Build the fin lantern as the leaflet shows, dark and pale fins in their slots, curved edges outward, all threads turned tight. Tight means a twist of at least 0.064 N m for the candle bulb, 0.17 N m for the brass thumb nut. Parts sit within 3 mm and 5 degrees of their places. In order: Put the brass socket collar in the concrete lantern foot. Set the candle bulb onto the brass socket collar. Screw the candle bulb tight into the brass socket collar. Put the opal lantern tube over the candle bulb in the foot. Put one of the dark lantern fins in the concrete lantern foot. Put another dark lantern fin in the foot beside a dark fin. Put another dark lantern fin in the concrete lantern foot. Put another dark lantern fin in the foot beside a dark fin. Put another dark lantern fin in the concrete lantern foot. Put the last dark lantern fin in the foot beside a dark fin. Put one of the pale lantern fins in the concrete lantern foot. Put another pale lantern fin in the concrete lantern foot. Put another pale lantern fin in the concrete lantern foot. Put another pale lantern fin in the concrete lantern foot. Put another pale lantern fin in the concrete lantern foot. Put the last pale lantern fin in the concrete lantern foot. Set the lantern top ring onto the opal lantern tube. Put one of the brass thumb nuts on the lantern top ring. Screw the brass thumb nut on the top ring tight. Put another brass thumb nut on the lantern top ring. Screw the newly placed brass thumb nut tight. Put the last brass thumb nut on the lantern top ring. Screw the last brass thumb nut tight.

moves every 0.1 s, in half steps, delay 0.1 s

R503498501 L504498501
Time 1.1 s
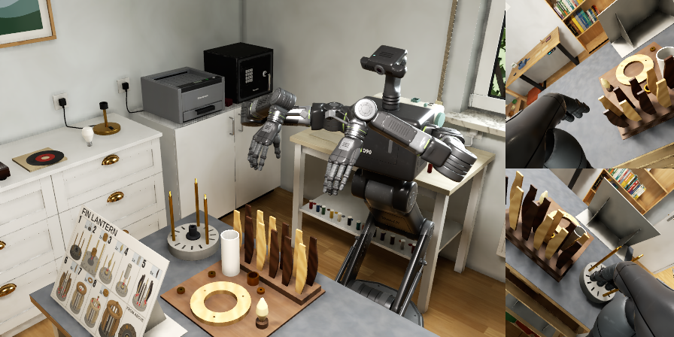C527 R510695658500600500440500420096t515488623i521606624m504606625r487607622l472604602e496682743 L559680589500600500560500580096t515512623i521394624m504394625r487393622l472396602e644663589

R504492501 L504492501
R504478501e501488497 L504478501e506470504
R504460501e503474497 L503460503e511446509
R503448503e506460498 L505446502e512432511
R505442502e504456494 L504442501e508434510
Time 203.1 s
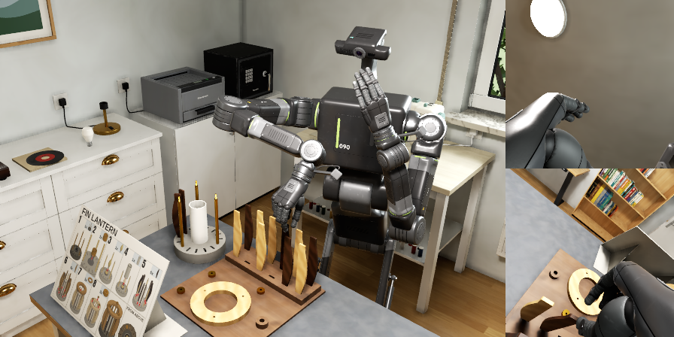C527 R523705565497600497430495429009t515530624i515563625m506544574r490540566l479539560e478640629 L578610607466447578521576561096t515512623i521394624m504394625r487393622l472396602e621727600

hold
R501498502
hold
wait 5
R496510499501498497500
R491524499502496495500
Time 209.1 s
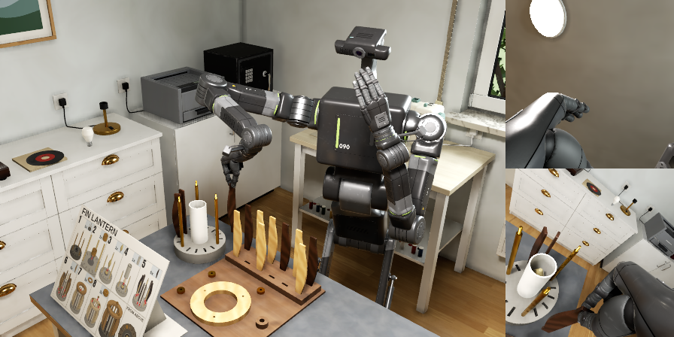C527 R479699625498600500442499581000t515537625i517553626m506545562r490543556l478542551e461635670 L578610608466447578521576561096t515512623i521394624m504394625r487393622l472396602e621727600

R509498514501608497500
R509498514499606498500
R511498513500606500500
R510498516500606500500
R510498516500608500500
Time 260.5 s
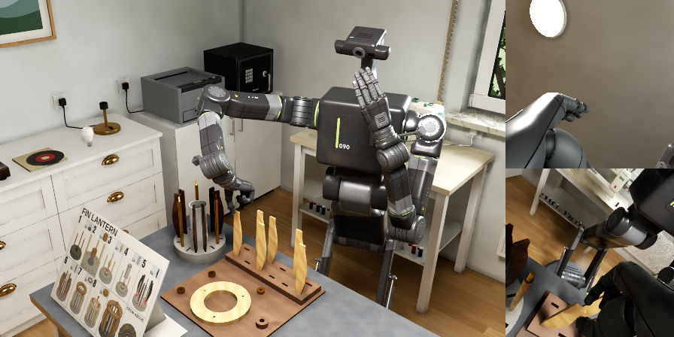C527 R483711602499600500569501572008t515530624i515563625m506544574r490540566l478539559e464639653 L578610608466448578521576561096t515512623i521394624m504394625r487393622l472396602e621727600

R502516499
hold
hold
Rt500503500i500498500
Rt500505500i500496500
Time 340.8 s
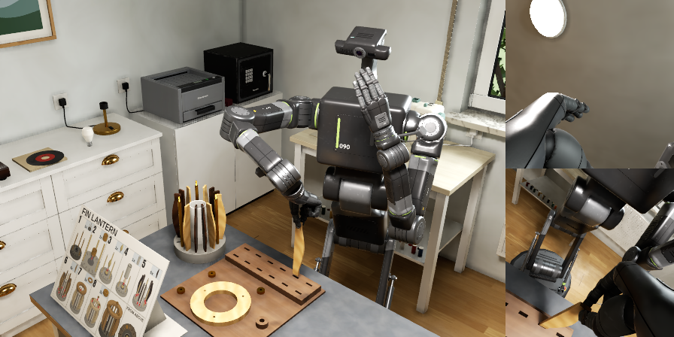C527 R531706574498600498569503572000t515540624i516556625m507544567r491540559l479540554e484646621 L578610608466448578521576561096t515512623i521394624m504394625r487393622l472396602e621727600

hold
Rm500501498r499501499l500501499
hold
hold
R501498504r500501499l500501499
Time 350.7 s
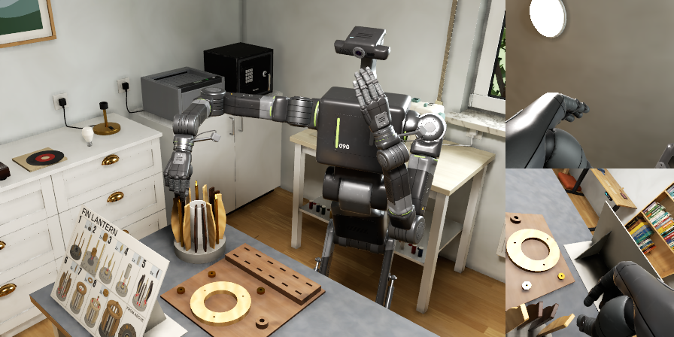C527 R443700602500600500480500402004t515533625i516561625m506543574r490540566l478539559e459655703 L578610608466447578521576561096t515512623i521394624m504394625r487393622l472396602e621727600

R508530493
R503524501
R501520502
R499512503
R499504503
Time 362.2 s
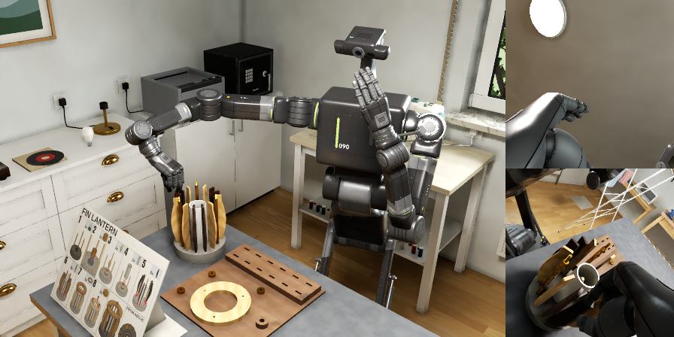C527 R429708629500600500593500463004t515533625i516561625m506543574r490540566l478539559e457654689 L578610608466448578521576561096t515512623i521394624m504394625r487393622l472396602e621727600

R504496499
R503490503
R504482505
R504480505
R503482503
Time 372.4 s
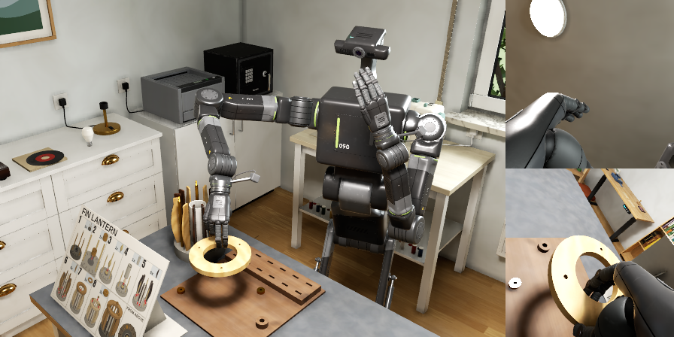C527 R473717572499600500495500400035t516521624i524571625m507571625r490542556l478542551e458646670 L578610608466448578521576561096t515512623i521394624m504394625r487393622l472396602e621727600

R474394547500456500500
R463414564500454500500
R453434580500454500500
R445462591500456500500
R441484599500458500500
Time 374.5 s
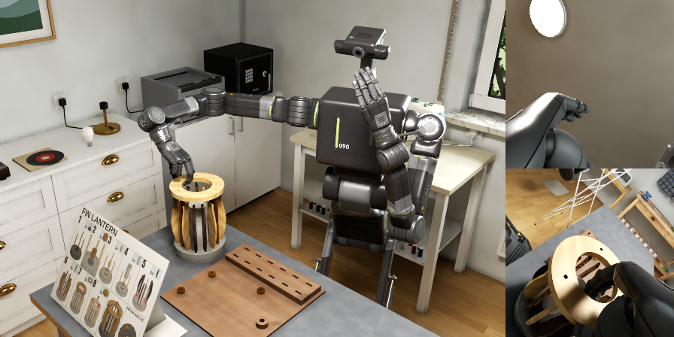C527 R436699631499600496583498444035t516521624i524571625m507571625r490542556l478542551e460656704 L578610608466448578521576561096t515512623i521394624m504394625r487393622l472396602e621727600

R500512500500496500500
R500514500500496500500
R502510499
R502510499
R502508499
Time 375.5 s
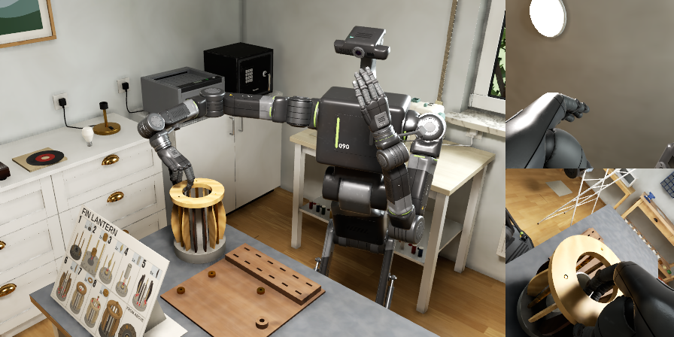C527 R436705631499600496584499446035t516521624i524571625m507571625r490542556l478542551e459656704 L578610608466448578521576561096t515512623i521394624m504394625r487393622l472396602e621727600

R503502501
R503508501
R502512499
R502512499t503522495i498489498m499489496r500501500
Rt501508499i499496500m500496499
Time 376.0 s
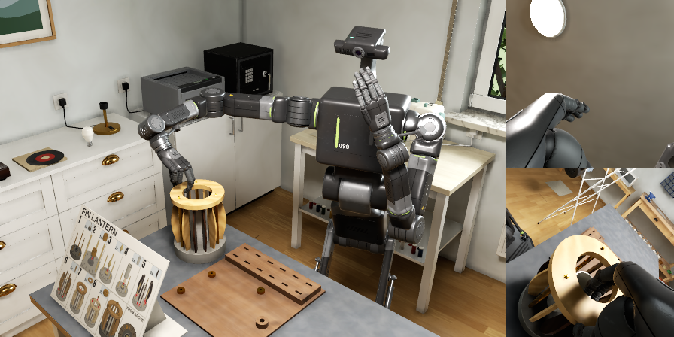C527 R436707631499600496584499446035t516521624i524571625m507571625r490542556l478542551e459657704 L578610608466448578521576561096t515512623i521394624m504394625r487393622l472396602e621727600

Rt500499500i500501500m500501500r500499500
R502500499t500499500m500502500r500499500
Rt500499500i501502500m500502500
Rt500498500i500502500m500502500
Rt500495500i500506500m500505500r500500501l500499501
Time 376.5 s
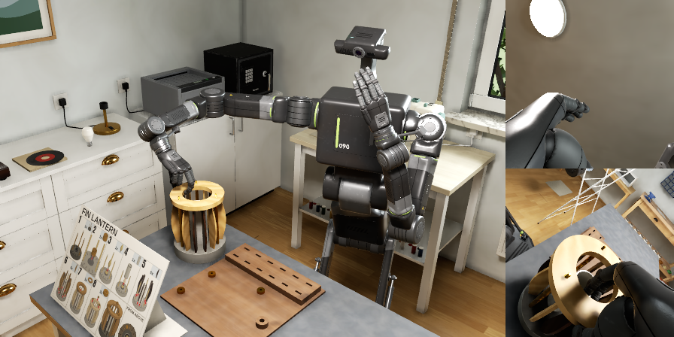C527 R436708631499600496584498446040t516518625i524573625m507573625r490542556l478542551e459657704 L578610608466448578521576561096t515512623i521394624m504394625r487393622l472396602e621727600

Rt500494500i500507500m500507500r500498503
Rt500496500i500505500r500499506l501498505
Rm499503500l501499504
Rr500500503l501498504
Rr500500502l501499503
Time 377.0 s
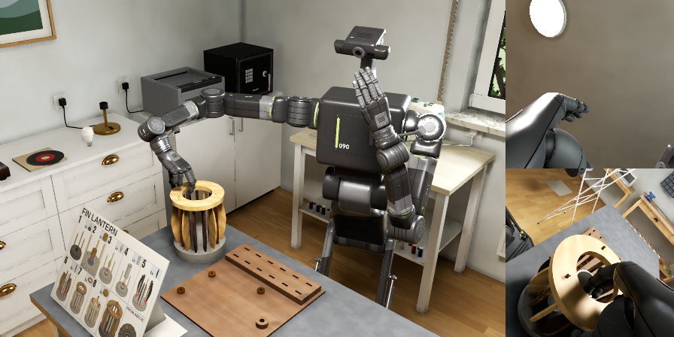C527 R436708631499600496584498446052t515513625i524580625m507580625r490540561l479540555e459657704 L578610608466448578521576561096t515512623i521394624m504394625r487393622l472396602e621727600

Rr500500502
Rr500500502l500500502
Rr500500502
Rr500500502l500500501
Rl500500501
Re500492500 Le498500501
hold
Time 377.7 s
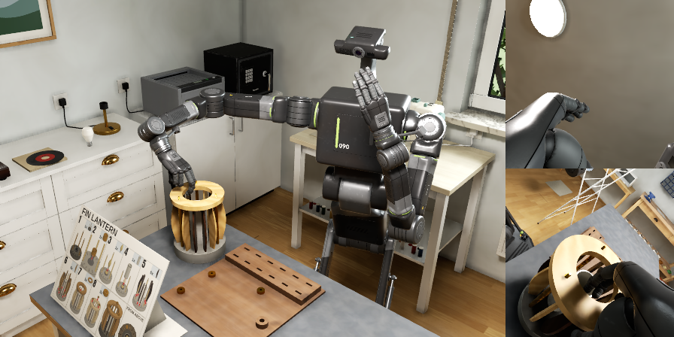C527 R436708631499600496584498446052t515513625i524580625m506580625r490540566l479538559e459657704 L578610608466448578521576561096t515512623i521394624m504394625r487393622l472396602e621727600

hold
Re499490498 Le498500501
hold
Re499486498 Le498500501
hold
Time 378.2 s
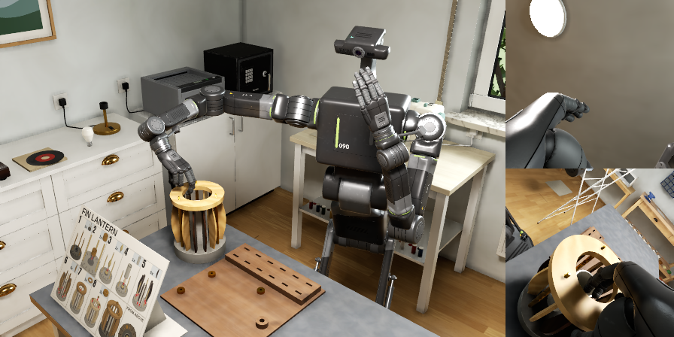C527 R436708631500600496584498446052t515513625i524580625m506580625r490540566l479538559e460654703 L578610608466448578521576561096t515512623i521394624m504394625r487393622l472396602e621727601

Re501490497
hold
hold
hold
R502468499
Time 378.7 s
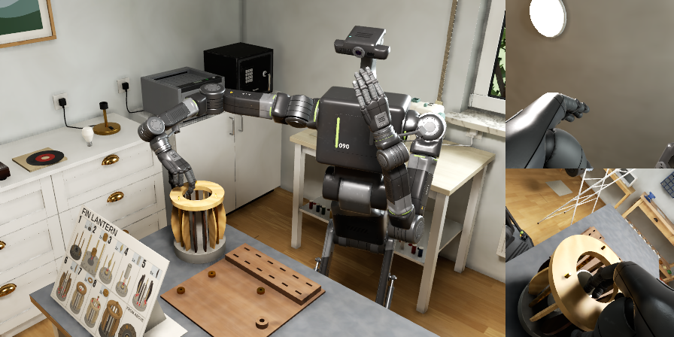C527 R436708631499600496584498446052t515513625i524580625m506580625r490540566l479538559e460653703 L578610608466448578521576561096t515512623i521394624m504394625r487393622l472396602e620727601

R503440497500504500500
R505430479500528500500t500505500i500497500m500498500r500500499l500501500
R506442462502558499500t500502500i500498500r499500500
R507464447502582499500t500506500i499497500m500497500
R506486439502596499500t500512498i499494499m500494499r500500497l501500498
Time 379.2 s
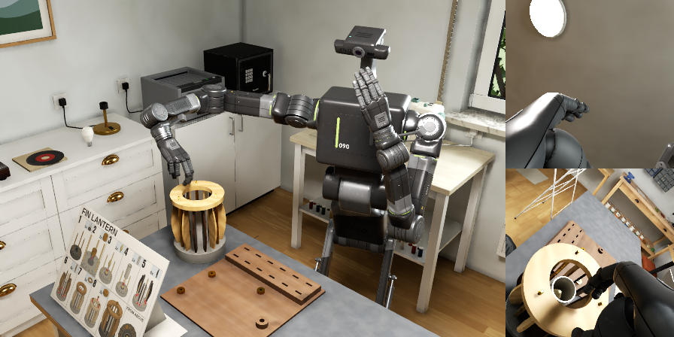C527 R436695625498600498560499420047t516516625i524578626m506579625r490540566l478539559e461655707 L578610608466448578521576561096t515512623i521394624m504394625r487393622l472396602e620727601

R508498436500598500500t500502500i500498500m500499500r501500500l501500500
R508498436500596500500i500499500m500499500r500500501
R509498440498592501500r500500502
R507498440498590501500m500499500l500500501
R507500440498588501500t500502500i500499500
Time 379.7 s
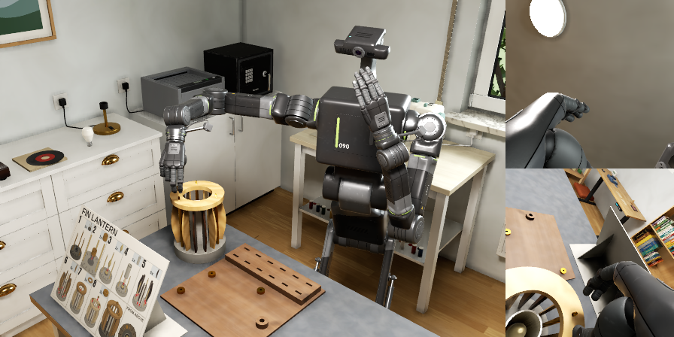C527 R437695611498600500489500401042t515518625i523575625m506576625r490540566l479539559e461657709 L578610608466448578521576561096t515512623i521394624m504394625r487393622l472396602e620727601

R508500436500586500500t500507499i500497500m500497500r500500499l500500499e484464440
R507500428499586498500t500502500i501500500m501500500r499500500l500499500e482464417
R509500410499582498500t500505499i500497499m500497499r500500499l500500499e484458387
R510498395498578501500t500498500i501500500m500499500r500500501l500500501e494448358
R512500386498564501500i500499500
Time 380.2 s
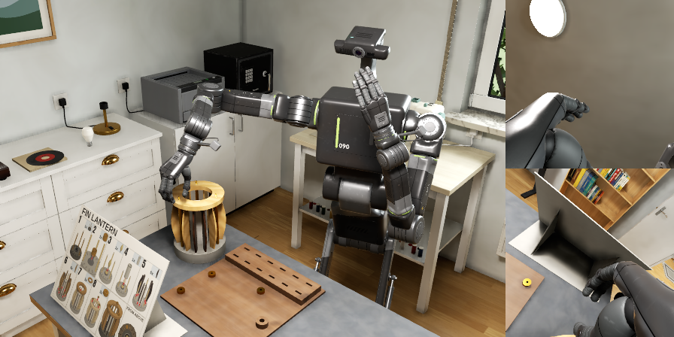C527 R439695592500600500425500434035t516523624i524573625m506574625r490540565l479539559e458648691 L578610608466448578521576561096t515512623i521394624m504394625r487393622l472396602e620727600

R512506388500548500500i500501501
R511522397500536500500
R509542410498530501500
R507556434498522501500
R505560460499514503500e519520438
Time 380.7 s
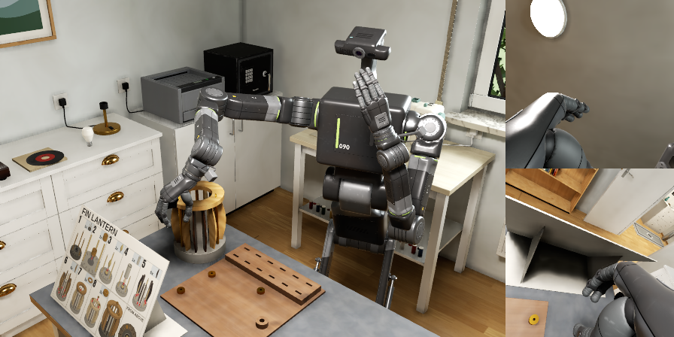C527 R441701566500600500406500466037t515521624i524574626m506573625r490540566l479539560e462642656 L578610607466447578521576561096t515512623i521394624m504394625r487393622l472396602e620727600

R503564478499508503500e512522462
R504566486498504501500e509526470
R504566492500502500500
R503566497500502500500
R504566499
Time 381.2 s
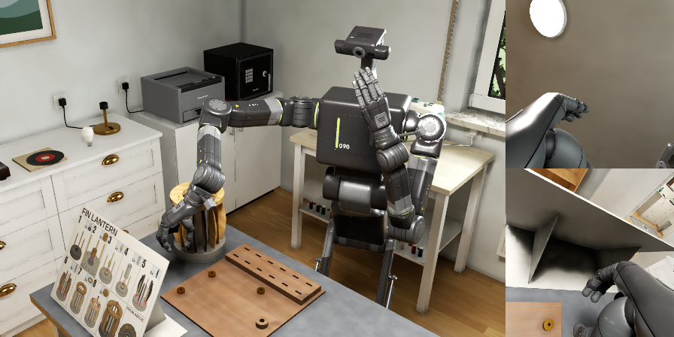C527 R441719561500600500404500472037t515521624i524574626m506573625r490540566l479539560e466648645 L578610608466448578521576561096t515512623i521394624m504394625r487393622l472396602e620727601

R502566499
R503566501
R503568501e507532485
R503568501e509530484
R503566501e510532486
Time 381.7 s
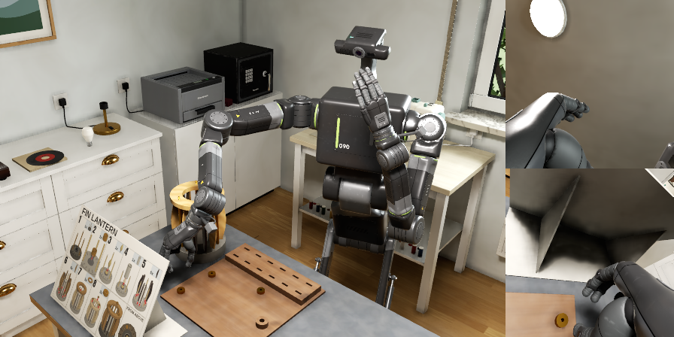C527 R441737560500600500404500472037t515521624i524574626m506573625r490540566l479539560e467657642 L578610608466448578521576561096t515512623i521394624m504394625r487393622l472396602e620727601

R503562501e511532488
R503552501
R503532501
hold
hold
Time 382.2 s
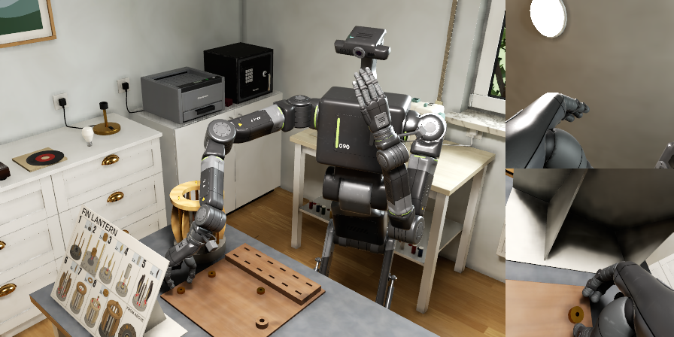C527 R441750560500600500404500472037t515521624i524574626m506573625r490540566l479539560e469664638 L578610608466448578521576561096t515512623i521394624m504394625r487393622l472396602e620727601

R503496501
hold
hold
hold
R501496504
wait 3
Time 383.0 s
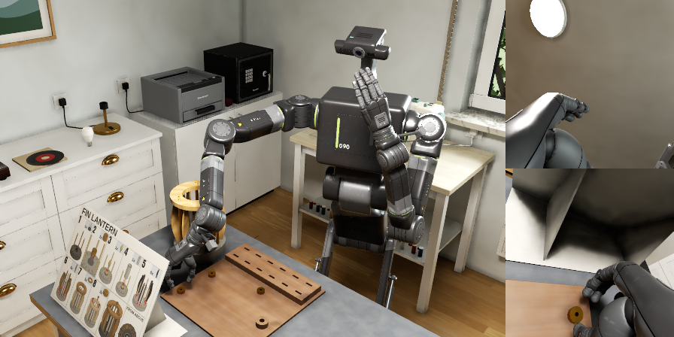C527 R441750561500600500404500472037t515521624i524574626m506573625r490540566l479539560e469664638 L578610608466448578521576561096t515512623i521394624m504394625r487393622l472396602e620727601

R504514499
R506530498
R506538500
R503530501
R501516502
R503504501
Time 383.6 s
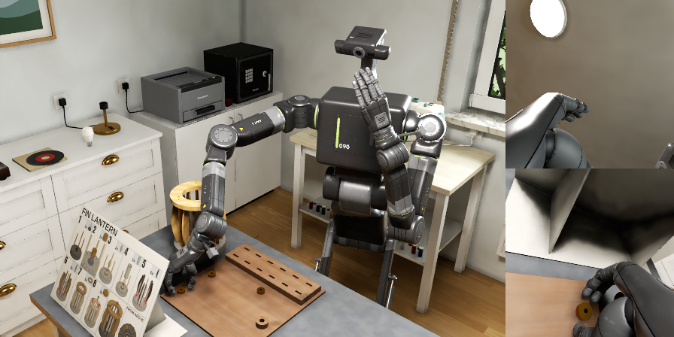C527 R441757561500600500404500472037t515521624i524574626m506573625r490540566l479539560e471669637 L578610608466447578521576561096t515512623i521394624m504394625r487393622l472396602e620727601

hold
Rt500502500i500496499m500498500
Rt500504500i500494499m500495500
Ri500494500
Rt500504500m500495500
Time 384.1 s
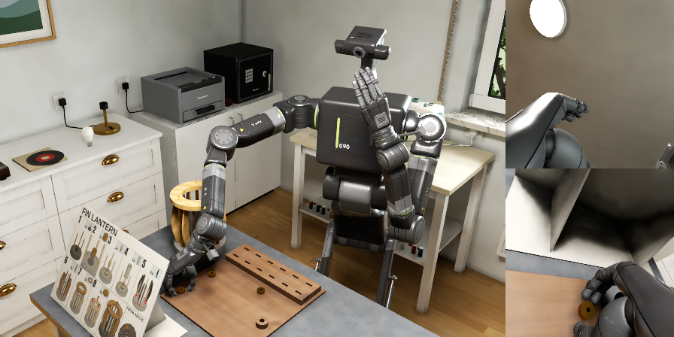C527 R441757561500600500404500472030t516524624i524568625m506569625r490540566l479539560e471669636 L578610608466448578521576561096t515512623i521394624m504394625r487393622l472396602e620727601

Rt499503500i500496500m500495500
Rt499503500i500495500m500495500
Rt500503500i500495500m500495500
Rt500504500i500495500m500495500
Rt500504500i500495500m500495500
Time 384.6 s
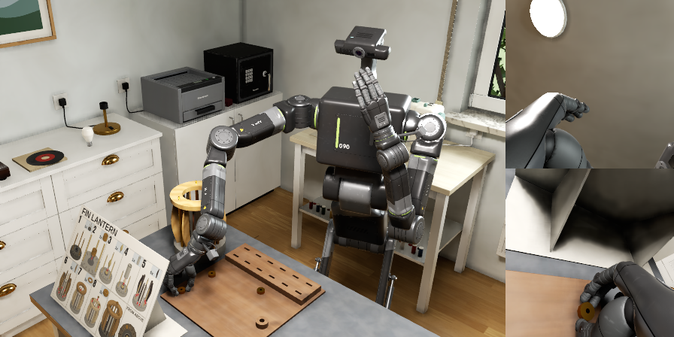C527 R441757561500600500404500472020t515528624i524562626m506563625r490540566l479539560e471669636 L578610608466448578521576561096t515512623i521394624m504394625r487393622l472396602e620727601

Rt500499500i500495500m500501500
Rt500501500i500499500m500499500
Rt501508498i499498499m500496498r500500499l500500499
Rt501514497i499496498m500493498r500500497l501500497
Rt501512497i499496498m500495498
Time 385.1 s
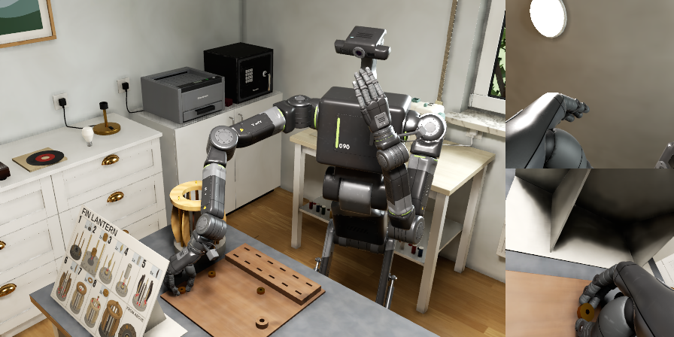C527 R441757561500600500404500472017t515529624i524560625m506562626r490540565l479539559e471669636 L578610608466448578521576561096t515512623i521394624m504394625r487393622l472396602e620727601

R503494501i499495499m500494498r500500497
R503480501i499495499r500500497l501500497
R503466501
R503458501r500500497
R503464501r500500497l500500498
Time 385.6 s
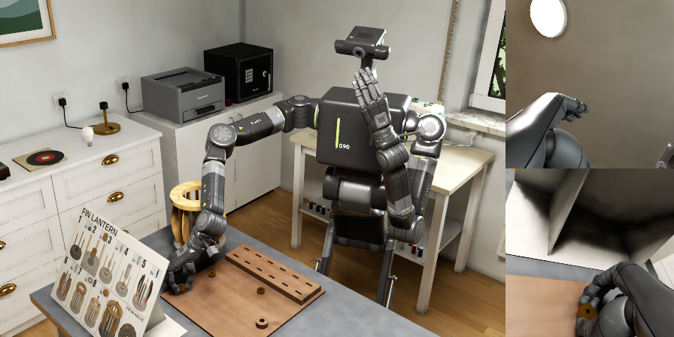C527 R441754561500600500404500472016t515529624i524560626m507562626r490540561l479539555e470668637 L578610608466447578521576561096t515512623i521394624m504394625r487393622l472396602e620727601

R502476499
Rr500501497l500500498
hold
R503496501
Rr500501499l500501499
Re504484492
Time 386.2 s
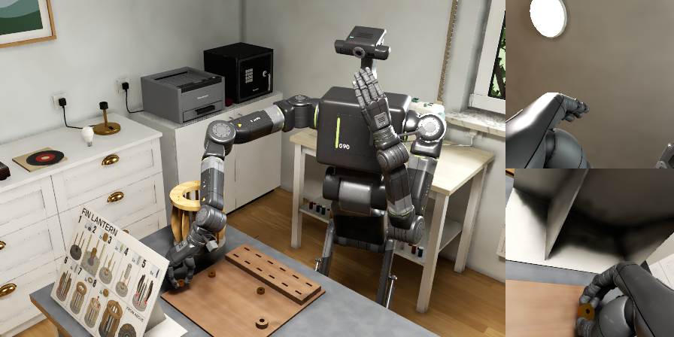C527 R441750560500600500404500472016t515529624i524560626m507562626r490541557l479539552e469665638 L578610608466447578521576561096t515512623i521394624m504394625r487393622l472396602e620727601

Re507476485
Rr499501499l500501499e511470477
Re513470476
Re516468473
Re518466473
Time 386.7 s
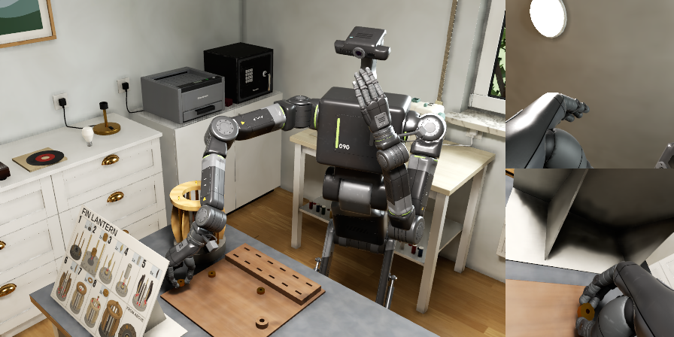C527 R441750561500600500404500472016t515529624i524560626m507562626r490542556l478541551e471660635 L578610608466447578521576561096t515512623i521394624m504394625r487393622l472396602e620728600

Re521472476
Re516480480
hold
hold
hold
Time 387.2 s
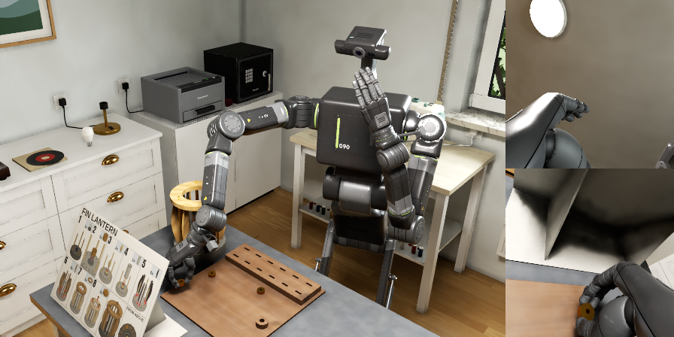C527 R441750560500600500404500472016t515529624i524560626m507562626r490542556l478541551e475653630 L578610608466448578521576561096t515512623i521394624m504394625r487393622l472396602e620727601

R503464501e490486514
R503428501e478470535
R504396501e469466551
R503388503t501511497i499495498m499493497r500501499l500501500e469476551
R503380501t501513497i499494498m499492497e471482552
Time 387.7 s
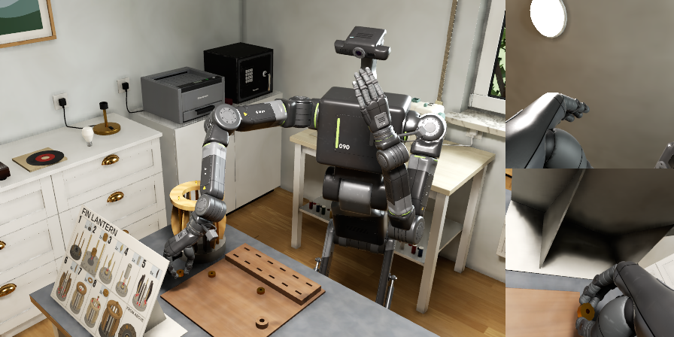C527 R442735560500600500404500472016t515529624i524560626m507562626r490542556l478541551e470647638 L578610608466448578521576561096t515512623i521394624m504394625r487393622l472396602e620727600

R501380504500498500500t501514496i499493497m499491496e479476543
R499380509500492500500e483464544
R496384518500482500500i499494498m500492497e484456552
R487390536502466499500
R479402556502450499500
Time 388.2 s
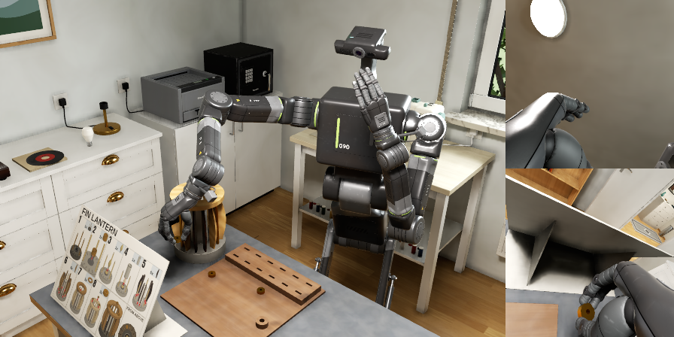C527 R441709562500600500406499466016t515529624i524559625m506561625r490543556l478542551e466640648 L578610607466447578521576561096t515512623i521394624m504394625r487393622l472396602e620727601

R470428574500432500500
R466452586500420500500
R465472588500418500500
R465486582500420500500
R470494578500420500500
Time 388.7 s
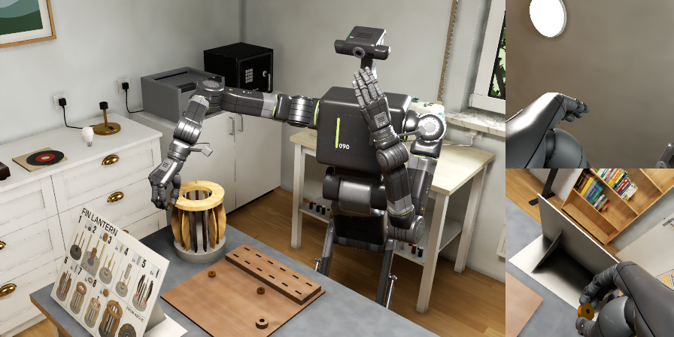C527 R432692583500600500446500416016t515529624i524559625m507561626r490543556l478542551e458644683 L578610608466448578522576561096t515512623i521394624m504394625r487393622l472396602e620727600

R479496575500420500500
R489496573500418500500e502520542
R509496569500412500500e502508525
R535494564501402502500
R566494556503396501500
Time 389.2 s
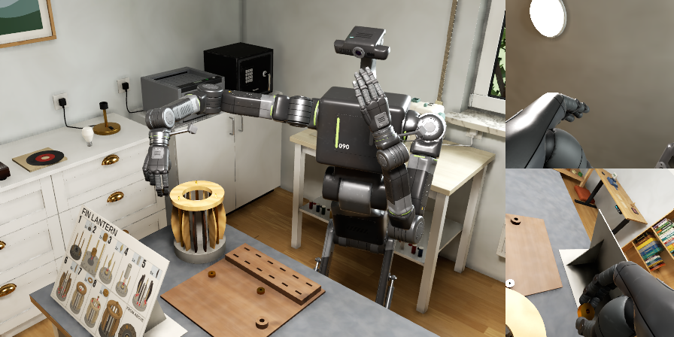C527 R428691599500600500508500400016t515529624i524559625m507561626r490543556l478542551e458649692 L578610608466448578521576561096t515512623i521394624m504394625r487393622l472396602e620727600

R592492545502394499500
R609490534502394499500
R617492532502392499500
R614494530504396501500e499486473
R608496531504404501500
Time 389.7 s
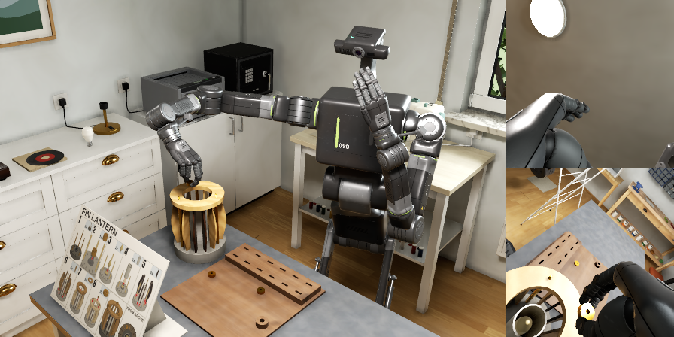C527 R453690612499600498588500453016t515529624i524559625m507562626r490543556l478542551e457649690 L578610608466448578521576561096t515512623i521394624m504394625r487393622l472396602e620727601

R584506524504426499500
R549524515504456499500
R523528507502480499500
R508516504
R504504501
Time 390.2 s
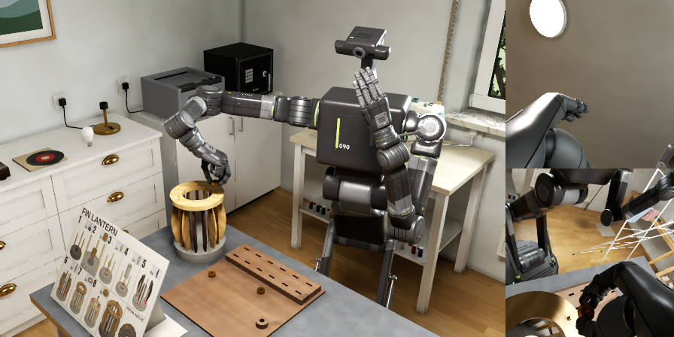C527 R467693616500600499600500496016t515529624i524559625m507562626r490543556l478542551e457649687 L578610608466448578521576561096t515512623i521394624m504394625r487393622l472396602e620727600

hold
hold
hold
hold
hold
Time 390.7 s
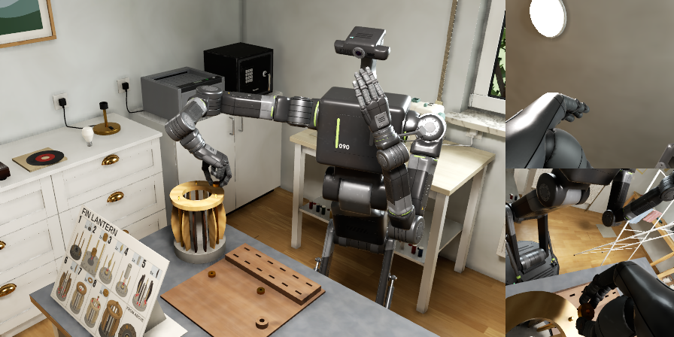C527 R467694616500600500600500496016t515529624i524559625m507562626r490543556l478542551e457649687 L578610608466448578521576561096t515512623i521394624m504394625r487393622l472396602e620727600

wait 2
R502514499
R499528498
R500534500
R500526500
R502518499
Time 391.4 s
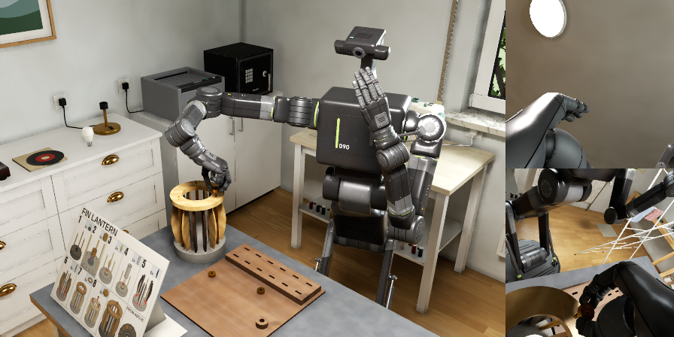C527 R467699616500600500600500496016t515529624i524559625m507562626r490543556l478542551e457650687 L578610608466448578521576561096t515512623i521394624m504394625r487393622l472396602e620727600

R504512499
hold
hold
hold
hold
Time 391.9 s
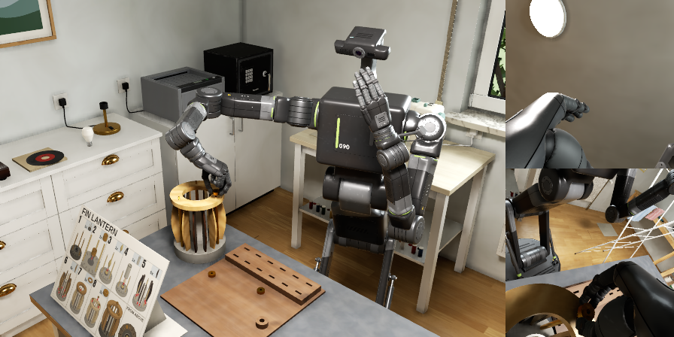C527 R467701615500600499600500496016t515529624i524559625m507561626r490543556l478542551e457651687 L578610608466448578521576561096t515512623i521394624m504394625r487393622l472396602e620727600

R503500501
R503498501
R502498499
R501498497
R499498498
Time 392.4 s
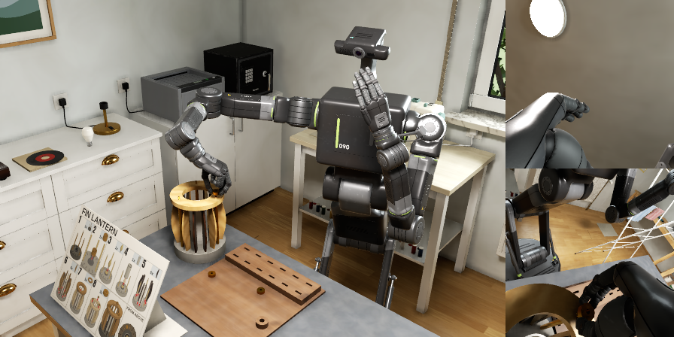C527 R467701615500600499600500496016t515529624i524559625m507561626r490543556l478542551e457651687 L578610608466448578521576561096t515512623i521394624m504394625r487393622l472396602e620728600

R500498500
R501498502
R501498504
R504498505
hold
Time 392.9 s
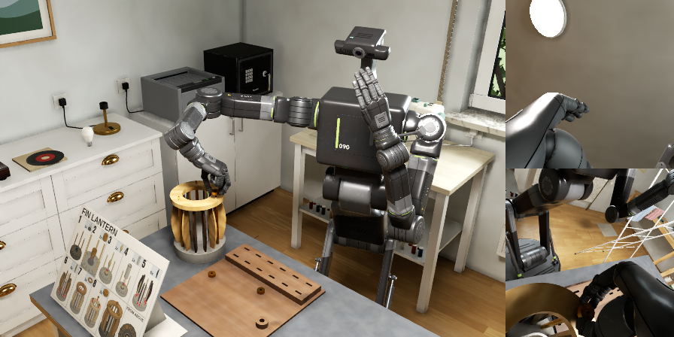C527 R466701616500600499600500496016t515529624i524559625m507561626r490543556l478542551e457651687 L578610608466448578521576561096t515512623i521394624m504394625r487393622l472396602e620727600

R506498500
R506498500
R506498498
R506498498
R505498496
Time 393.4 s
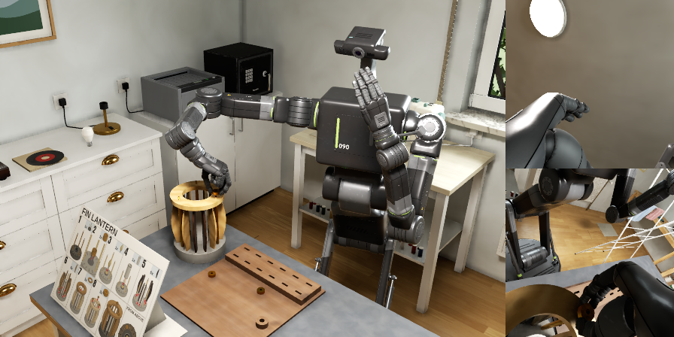C527 R467701616500600500600500496016t515529624i524559625m507561626r490543556l478542551e457651687 L578610608466448578521576561096t515512623i521394624m504394625r487393622l472396602e620727600

R505498496
R504498494
R502498495t500515496i499496498m499492496
R501500497
R500500500
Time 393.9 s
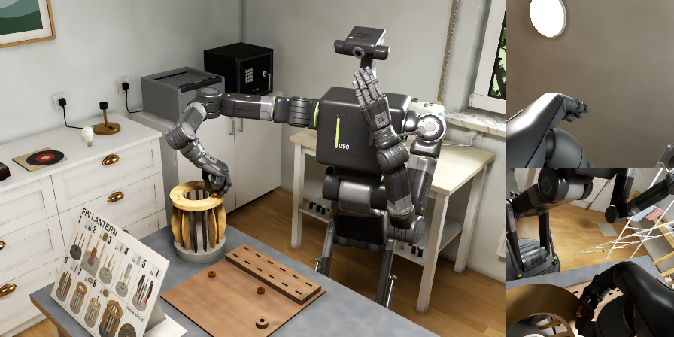C527 R467701615500600500600500496016t515529624i524559625m506561625r490543556l478542551e457651686 L578610608466448578521576561096t515512623i521394624m504394625r487393622l472396602e620728600

R501500502
R501500504
R503502503
R503504501
hold
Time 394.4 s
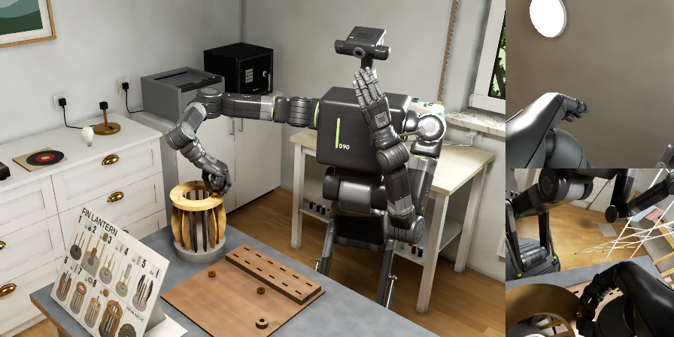C527 R467701615500600499600500496016t515529624i524559625m506561625r490543556l478542551e457651687 L578610608466448578521576561096t515512623i521394624m504394625r487393622l472396602e620727600

hold
R503500501
R503498501
R499498498
R499498496
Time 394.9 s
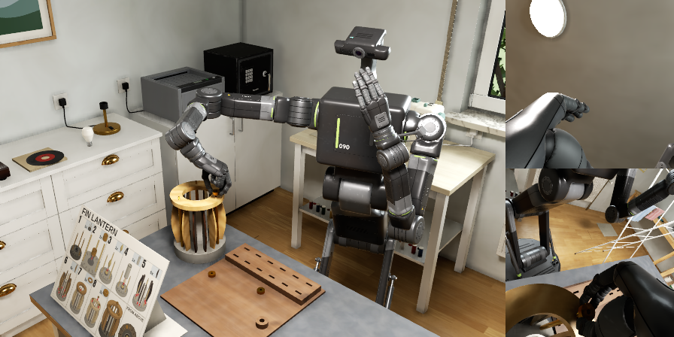C527 R467701615500600499600500496016t515529624i524559625m506561625r490543556l478542551e457651687 L578610608466448578521576561096t515512623i521394624m504394625r487393622l472396602e620727600

R499498498
R501498502
R499498504
hold
R504498505
